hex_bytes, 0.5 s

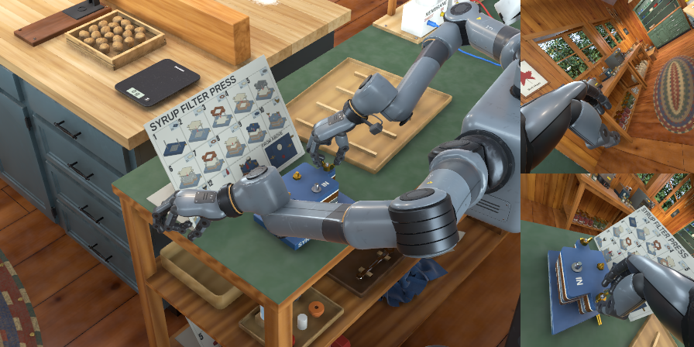R 136 1155 1401, -2 100 1, -100 -2 2, 24, tips 16 23 124, 25 67 125, 6 59 120, -13 40 66. L -191 1027 1038, -44 90 2, 89 44 -9, 46, tips 17 -15 124, 26 -78 125, 6 -78 125, -13 -40 67. Base. Camera 1294, -2 65 76, 100 3 0

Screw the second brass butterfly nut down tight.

8017FD80480880B7E9CC181588E7F880080080080072A7CC800800800800800800800800800842800800800800800800800800800800800800800800800
